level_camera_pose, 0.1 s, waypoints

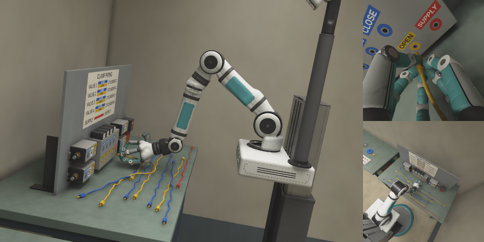R -198 524 1675, -92 39 1, 38 89 -24, 7, tips 0 -22 143, 10 -4 144, 5 4 143, -5 3 143, -10 -5 144. Base. Camera 565, 3 19 98, 99 -15 0
R451631669408539501538589476007t500500500i500500500m500500500r500500500l500500500 B500500500

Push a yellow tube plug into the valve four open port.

R447630670408538503537590478025t500523485i463513463m479473466r523473465l536514464
